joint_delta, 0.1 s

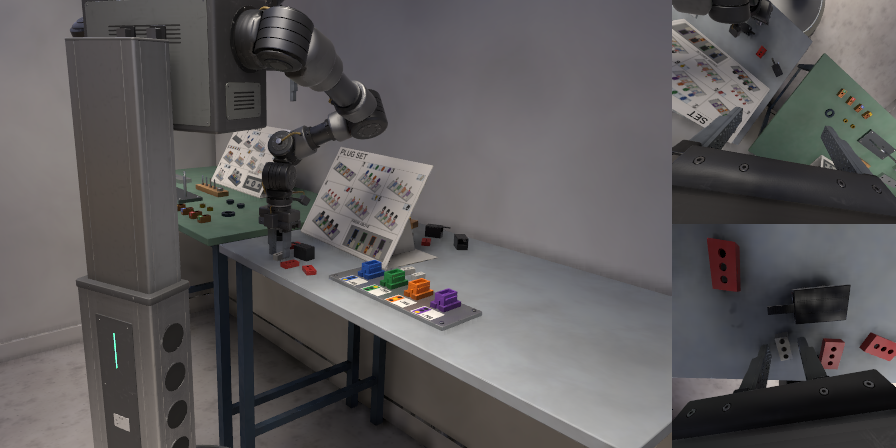R joints 67 8 -119 106 -65 -31 16, 322 -83 22, 0 0 -100, -15 -99 0, 38. L joints 115 7 -100 89 -84 25 171, 524 61 424, 0 0 -100, 0 100 0, 110. Torso joints 914. Base. Camera -931 -902 503, 86 44 -26, 46 -89 2

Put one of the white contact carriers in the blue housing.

R499500500500501500499462 B500500500
